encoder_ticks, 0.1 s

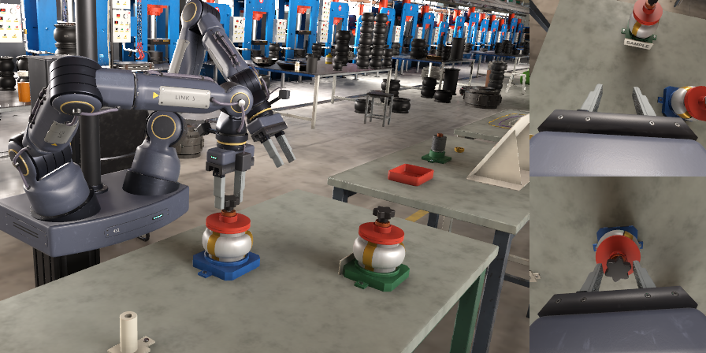R joints 2 53 54 82 -55 85 -121, 485 -11 159, 0 0 -100, -2 100 0, 55. L joints 35 2 42 124 -57 30 -129, 458 241 201, 60 6 -80, 10 -99 0, 55. Torso joints 519. Base. Camera 1200 -877 554, -56 78 -29, 80 60 6
2072,2648,2663,2977,1427,3020,673,55,2447,2069,2531,3455,1398,2389,576,55,519,0,0,2048

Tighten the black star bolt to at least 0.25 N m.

2096,2677,2719,2977,1384,3051,347,55,2447,2069,2531,3455,1398,2389,576,55,519,0,0,2048
